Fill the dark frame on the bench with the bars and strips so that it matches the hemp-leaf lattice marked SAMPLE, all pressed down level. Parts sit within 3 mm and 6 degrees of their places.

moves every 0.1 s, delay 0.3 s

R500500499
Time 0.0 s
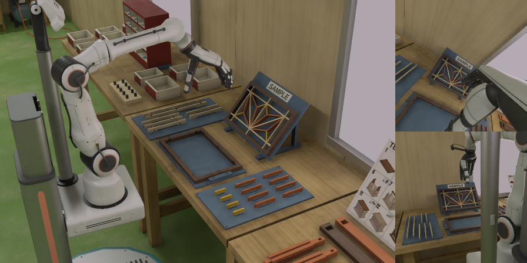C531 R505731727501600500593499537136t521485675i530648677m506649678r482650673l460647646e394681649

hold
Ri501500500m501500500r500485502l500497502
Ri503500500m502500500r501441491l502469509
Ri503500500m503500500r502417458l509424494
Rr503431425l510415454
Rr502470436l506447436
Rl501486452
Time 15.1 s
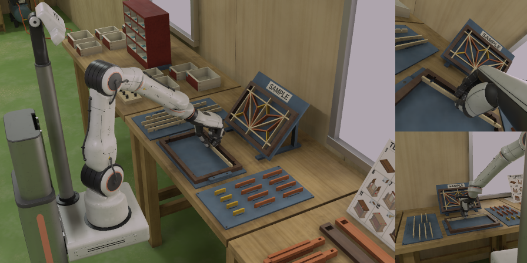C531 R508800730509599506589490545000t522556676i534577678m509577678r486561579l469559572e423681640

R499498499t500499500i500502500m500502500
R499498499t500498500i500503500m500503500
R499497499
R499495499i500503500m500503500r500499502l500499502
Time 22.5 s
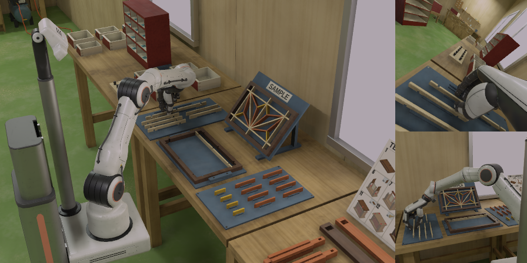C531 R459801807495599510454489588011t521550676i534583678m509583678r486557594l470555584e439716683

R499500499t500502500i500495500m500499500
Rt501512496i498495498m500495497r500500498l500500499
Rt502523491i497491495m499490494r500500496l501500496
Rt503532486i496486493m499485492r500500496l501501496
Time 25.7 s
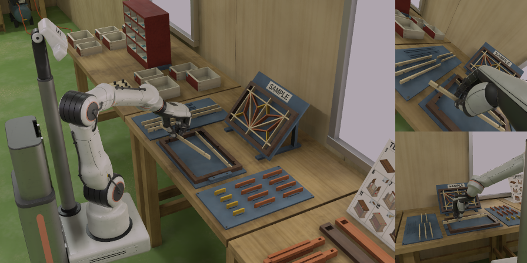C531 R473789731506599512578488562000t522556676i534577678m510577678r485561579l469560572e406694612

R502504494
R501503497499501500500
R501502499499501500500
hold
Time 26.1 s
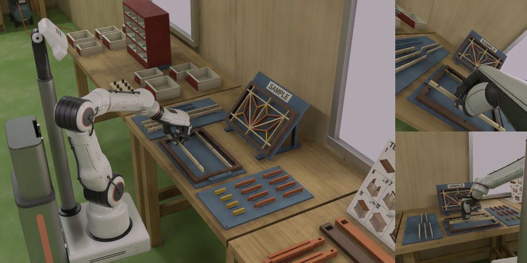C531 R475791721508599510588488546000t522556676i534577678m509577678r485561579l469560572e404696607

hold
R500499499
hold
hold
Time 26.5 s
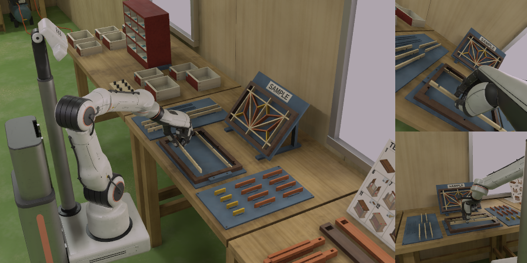C531 R476792720508599509589489545000t521556676i534577678m507577677r485561579l469560572e404695608

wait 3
R500501500
hold
hold
Rt504528489i496484493m501485493
hold
R501501499
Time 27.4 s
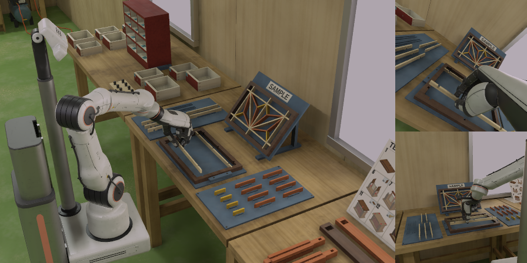C531 R476793721508599508589489545000t521556676i534577678m507577677r485561579l469560572e405695608

R501505499500498502500
R500509500500497504500
R501508500
R501505500
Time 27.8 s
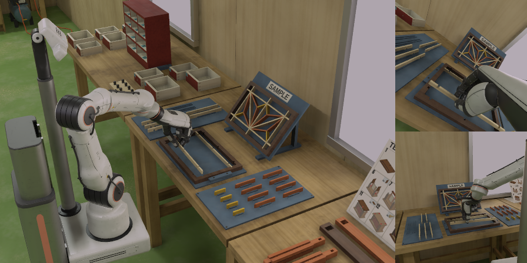C531 R476793721508599508589489545000t522556676i534577678m510577678r485561579l469560572e405695608

R502502500
R503501500
R504501501
R504501500
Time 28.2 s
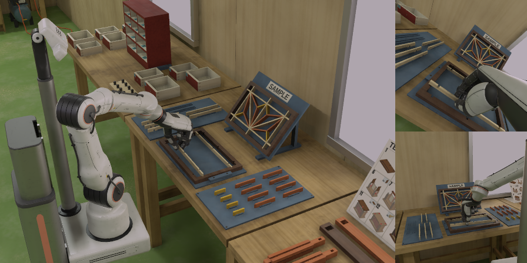C531 R476796721504600508588492547000t522556676i534577678m510577678r485561579l469560572e405695610

R503502498499500499500
R501502496
R498502497499500499500
R497502498499500499500
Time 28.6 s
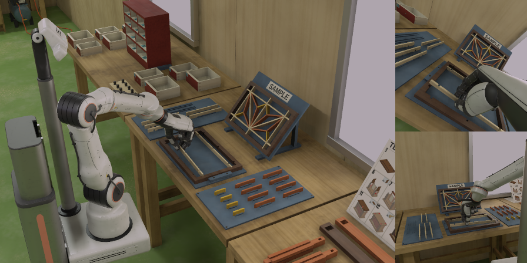C531 R477797721504600508588492547000t522555676i534577678m510576678r485561579l469560572e405694612

R497502497
R498501498499500500500
R500501499
R502502500
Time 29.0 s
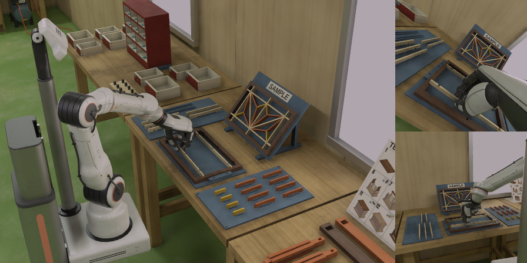C531 R477798720506600507588492547000t522555676i534577678m510576678r485561579l469560572e406694612

R503502500
R502502500
R500501500
R499502500
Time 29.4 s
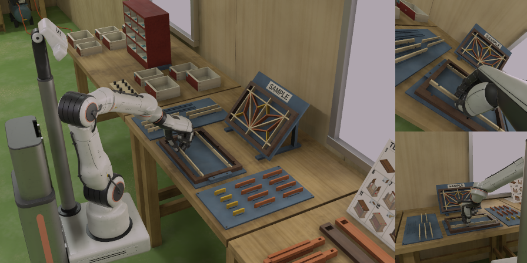C531 R477799720506600506588492547000t522555676i534577678m510576678r485561579l469560572e406694612

hold
hold
hold
R500498499t502519493i498490496m498490495
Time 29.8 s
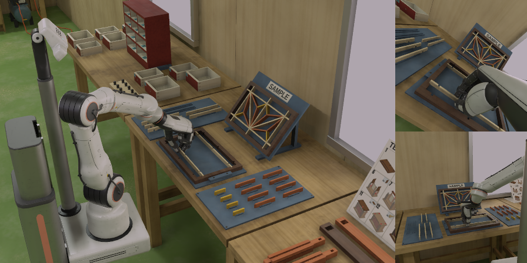C531 R477800721506600506588492547000t522555676i534576678m510576678r485561579l469560572e406694613

Rt500505499i500498499m499498499
R500498499t500499500i500501500m500501500
R500498500t500499500i500501500m501501500
R501498500t500499500i499502500m501502500
R501498500t500498500i500502500m500502500
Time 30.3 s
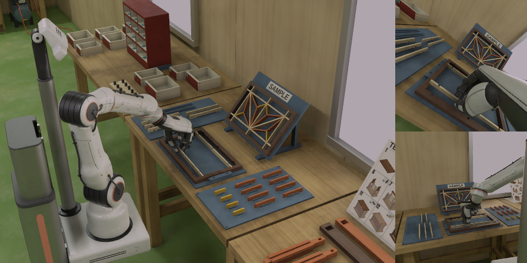C531 R477800721506600506588492547000t522555677i534577678m510576678r485561579l469560572e406694613

R501497500t500496500i500504500m500504500
R501495500i500503500
R500492499t500499500m500503500r500498503l501498503
R499490498m499502500r501496505l500498505
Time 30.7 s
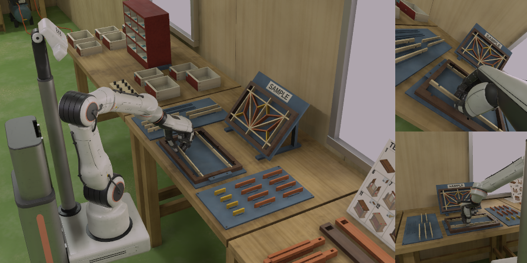C531 R477799721506600506588492547006t522552677i534579678m511579678r485561579l469560572e406694613

R497491497498501503500r501497509l500497508
R495494497495501507500i500501500m499500500r501499508
R494499497495501507500r500499505l501500504
R495502497496500506500r499500503l501500502
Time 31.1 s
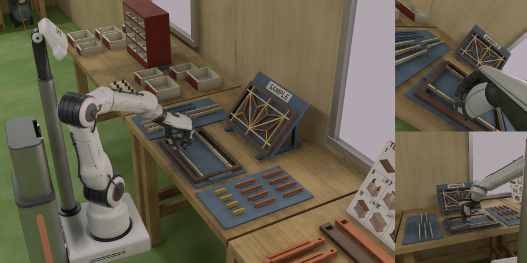C531 R477797721506600506588492547012t522549677i534582678m511583678r485560581l469558574e405695611

R497504498r499500503l501500502
R499506499r500500503l500500502
R500506499l501500502
R500505499
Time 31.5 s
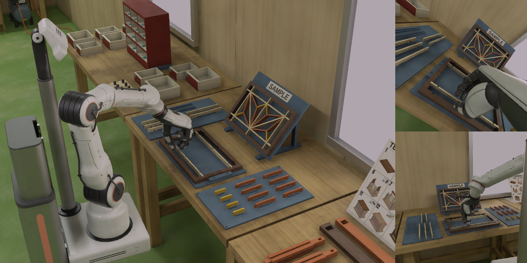C531 R474795719498600500589502546012t522550677i534583678m509583678r486557590l469557581e406694613

R500503499r500500501l501499501
Rl500499501
R500501499
Rm499501500
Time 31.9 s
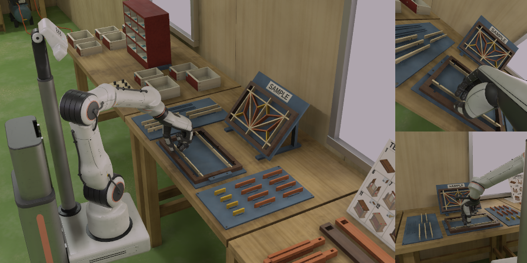C531 R473798719496600499588504547012t522550677i534583678m509583678r486557593l470556584e407694614

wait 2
R500494501500499500500
R498487506500496500500
R494484518500489499500
R490487531501481499500
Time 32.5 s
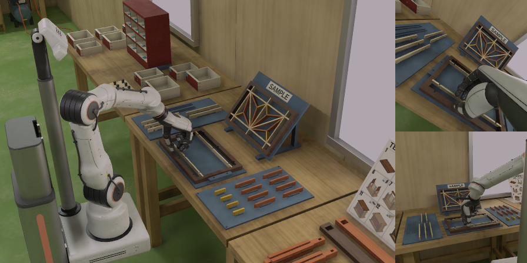C531 R473798719496600499588504547012t522550677i533583678m508583678r486557594l470555585e407694614

R487492542502474499500
R486494547502470498500
R487496546503472498500
R488497540504475499500
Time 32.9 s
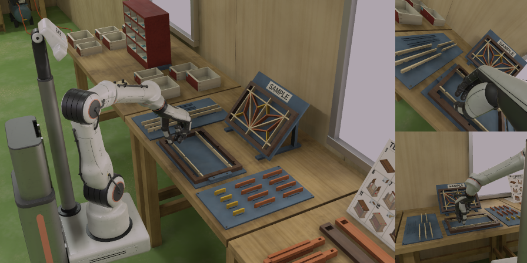C531 R470792729498600499576502564012t522550677i534583678m508584678r486557594l470555585e408694616

R489498535504477500500
R490498533504479500500
R491499533504480501500
R490499533504480501500
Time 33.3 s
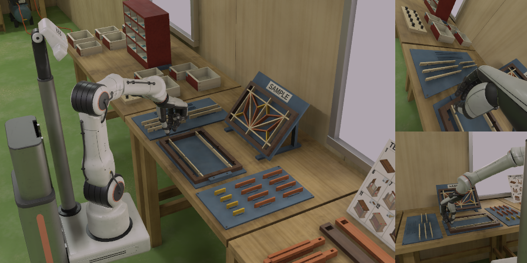C531 R465791747502600500548500588012t522550677i534583678m508584678r486557594l470555585e413693627

R490500534504479501500
R489500536505477501500
R488501541505474502500
R487502544504472502500
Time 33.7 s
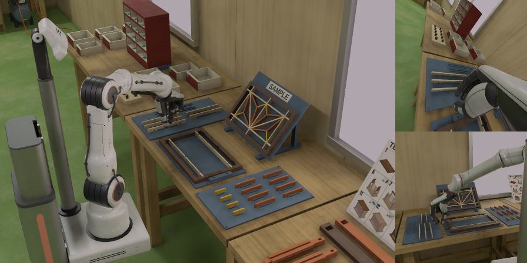C531 R460790764502600503514496599012t522550677i534583678m508584678r486557594l470555585e418693638

R488504541504474502500
R490504535504478502500
R493504525503485502500
R495505517502490502500
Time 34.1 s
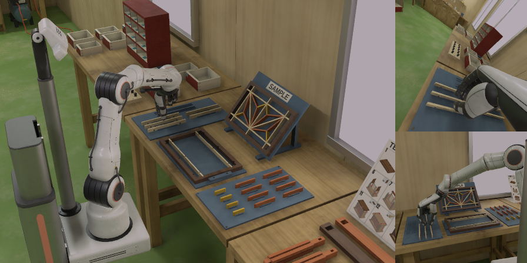C531 R455791782500600507474493596012t522550677i534583678m508584678r486557594l470555585e426698655

R497504508502495502500
R499503503502498501500
R500501500
R499501499
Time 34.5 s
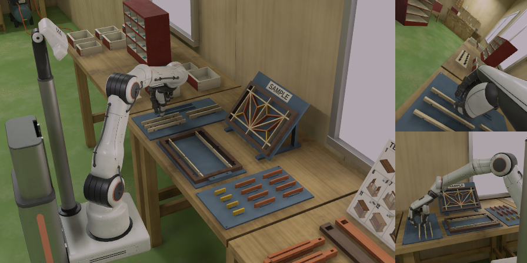C531 R452794792496600509454490589012t522550677i534583678m508584678r486557594l470555585e432705669

hold
R500499499
hold
hold
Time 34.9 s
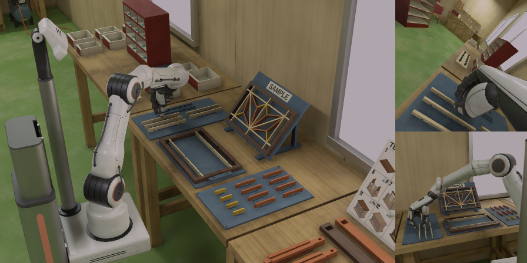C531 R452795793496599510454489588012t522550677i534583678m508584678r486557594l470555585e433706670

hold
hold
hold
R499498499
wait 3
R499504498
R499509498
R499511499
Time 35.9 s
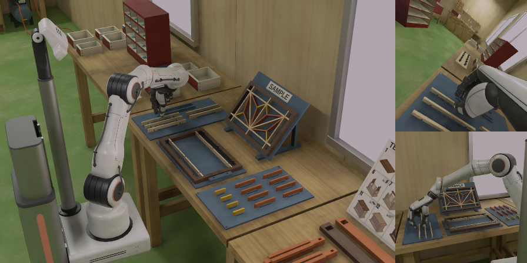C531 R452794793496599511454489588012t522550677i534583678m508584678r486557594l470555585e433705670

R499511499
R500509499
R500506499500500500500
R500502499
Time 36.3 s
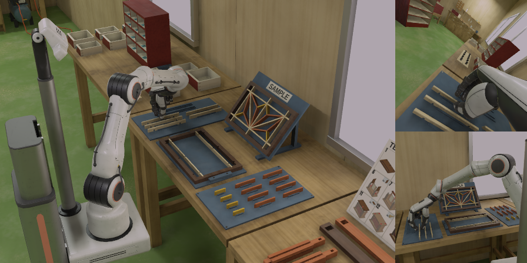C531 R451798793496599511454489588012t522550677i534583678m508584678r486557594l470555585e433706670

hold
hold
Rt500504500i500498500m501497500
Rt500506500i500496500m501495500
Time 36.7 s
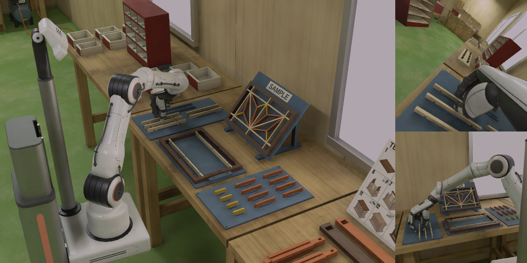C531 R451801793496599510454489588012t522550677i534583678m508584678r486557594l470555585e434707671

Rt500506500i500496500m500495500
Rt499506500i500495500m500495500
Rt499501499i500495500m500499500
R500500499t500507497i500498499m500497498
Rt502519493i498494497m499492496r500501496l501501497
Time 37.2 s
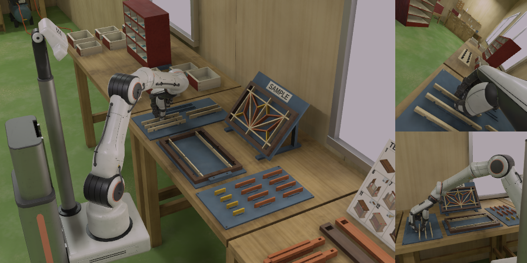C531 R452801793496599510454489588004t522554677i534580678m509579678r486557594l470555585e434707671

Rt503530489i497489495m499487494r500500496l501501496
Rt504532487i497486494m499485493r500500496
Rr500500496l501501496
R499499499m498484492r500500496
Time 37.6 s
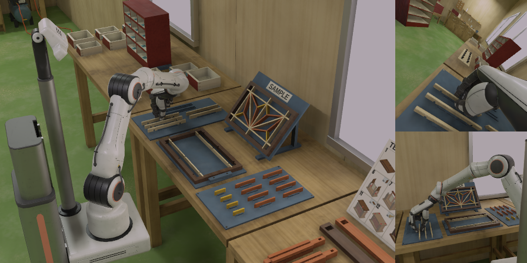C531 R452801793496599510454489588002t522555677i534578678m509578678r486557593l470556584e434707671

R499498499r500500496l501501497
R499496499r500501496l500501497
R500489499
R501482497m499485492r499501496l500501497
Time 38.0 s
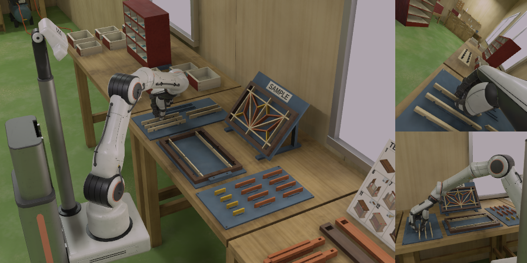C531 R452801793496599510454489588000t522557676i534578678m509578678r486557587l470557578e434707671

R506477490
R512476480r499501497l500501497
R521481466500500499500
R529488454r500502498
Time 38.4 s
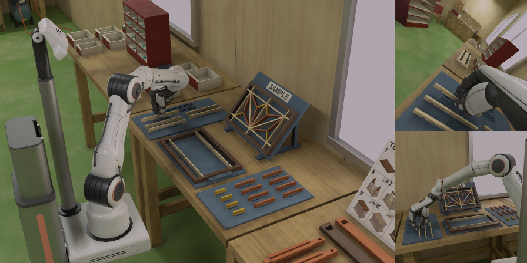C531 R452796792496599510454489588000t522557676i534578678m509578678r486558582l470558574e433706670

R533493448500500499500
R533497447
R533500447499500499500
R533502448499500499500
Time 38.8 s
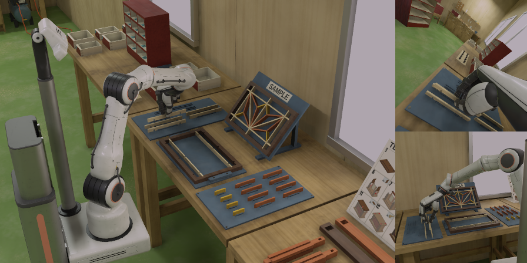C531 R462789777497599512454488588000t522557676i534578678m510578678r486560580l469559572e432701660

R527504457499500499500
R522505465
R515506476498500499500
R510507484
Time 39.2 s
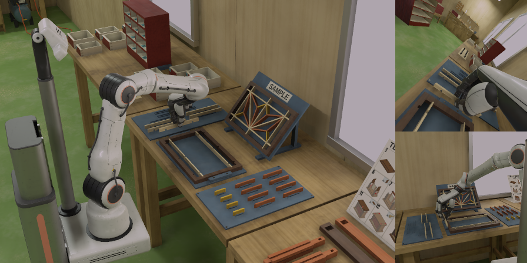C531 R477789755499599514454487588000t522557676i534578678m510578678r486560580l469559572e432697648

R505506492
R502504496
R500502498
hold
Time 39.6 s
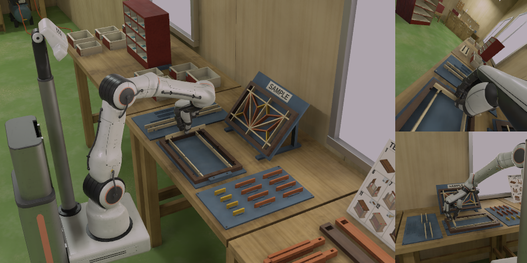C531 R482792746500599513454488588000t522557676i534578678m510578678r486560580l469559572e432696645

hold
hold
hold
hold
hold
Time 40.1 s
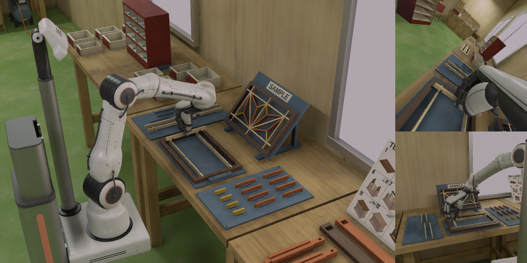C531 R483793745500599512454489588000t522557676i534578678m510578678r486560580l469559572e432696645

R499503498500499499500
R498506497500499497500
R498507498
R499504499
R499503501
R498501502
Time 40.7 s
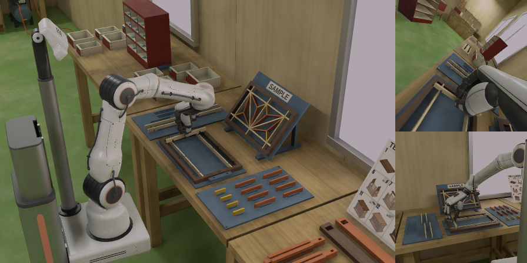C531 R482795745502599512453491588000t522557676i534578678m510578678r486560580l469559572e432696645

R498500503
R498500502500500500500t504529488r499501499
R498501499499500501500
R498502497499500502500
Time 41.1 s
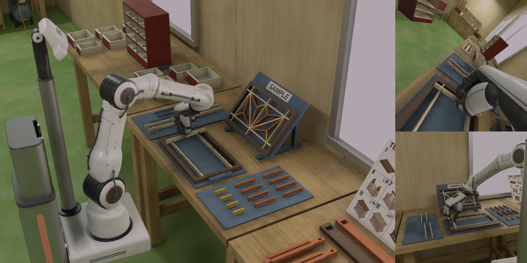C531 R482797746502599512453491588000t522557676i534578677m510578678r486560580l469559572e432696646

R499502496499500503500
R501501496
R501502496499500502500
R500501496
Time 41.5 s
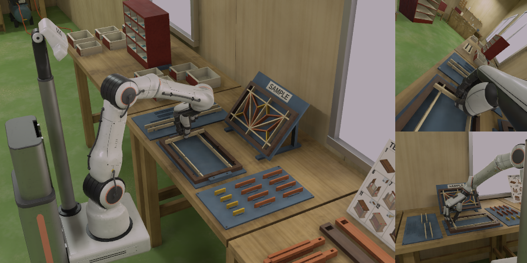C531 R481798746500599510453491588000t522557676i534578677m510578678r485561579l469559572e433697647

R500501498
R499502499
R498502500
R498501501
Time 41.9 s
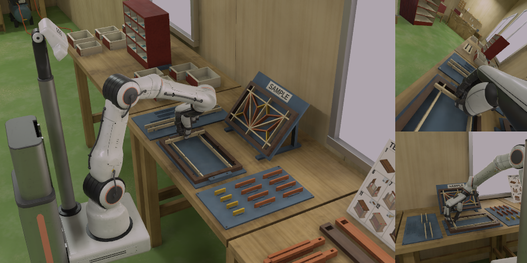C531 R482798745498600509453491588000t522557676i534578677m510578678r485561579l469559572e434697647

R499501500
R500502498
hold
R500500499
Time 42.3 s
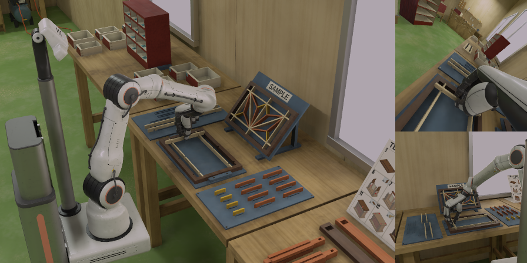C531 R482799746498600509453491588000t522557677i534578677m510578678r485561579l469559572e435697648

R500499499
hold
Rt503523492i497489496m498488494
Rt501508498i499496499m499496498
R500498499t500499500i500501500m500501500l500500501
R500497499t500499500m501501500l500500501
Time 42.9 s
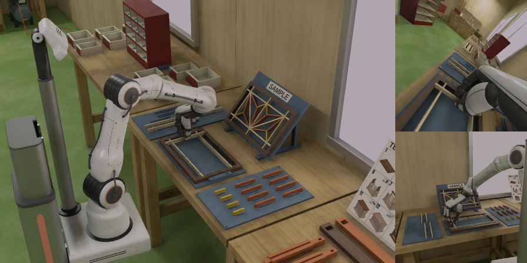C531 R482800746498600509453491588000t522557676i534578677m510578678r485561579l469559572e435698648

Rt500499500i500502500m501502500l501500500
R500497498t500499500i500502500m500502500l501500500
Rt500497499i500504499m500504499
R500496498
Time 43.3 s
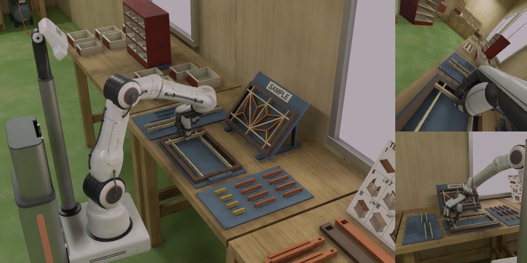C531 R482799746498600509453491588004t522554677i534579678m509579678r485561579l468559573e435698648

R500495498t500497500i500501500m500501500r500499502l500499502
R500492499r501497509l501497507
R500490499i500499501m499500501r501499507l500498505
R501491497496500498500r500499504l501498507
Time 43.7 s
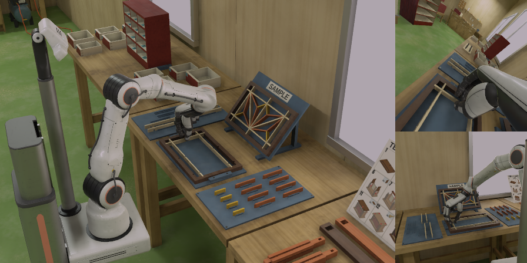C531 R482799745498600509453491588010t522552676i534583677m510583677r485561579l469559572e435697648

R502493495492500496500r500500503l501499506
R502498495491500497500
R502501496493500497500r500500503
R501504498496500498500r500500503l501500501
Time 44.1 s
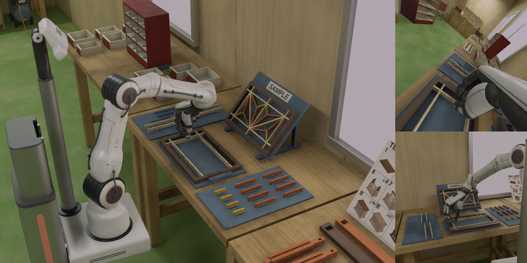C531 R482795744500600505453495588011t521550677i534583678m509583678r486558587l469556580e434697647

R500504499r500500503
R500505498r500500503
R499504498r500499502
R500502499
